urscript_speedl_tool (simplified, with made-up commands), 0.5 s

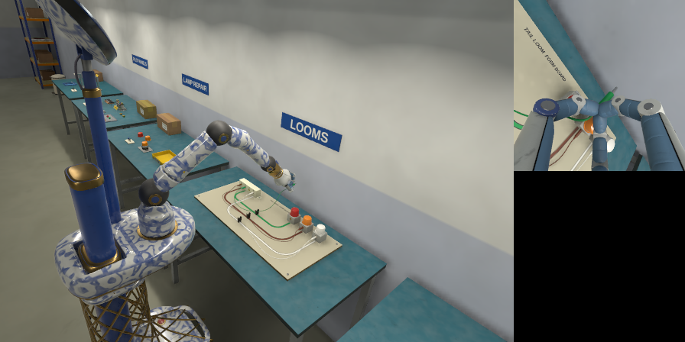R 226 799 1395, 54 70 46, 83 -35 -44, 0, tips 0 -9 134, 5 3 132, -8 5 134. Base. Camera 1022, 3 46 89, 100 -6 0

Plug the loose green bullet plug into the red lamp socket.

speedl(in_tool([-0.179, -0.061, 0.051, 0.00, 0.00, 0.00]), a=5)
rq_move(255)
set_thumb([0.000, 0.000, 0.000])
set_index([0.000, 0.000, 0.000])
set_middle([0.000, 0.000, 0.000])
set_base([0.000, 0.000, 0.000])
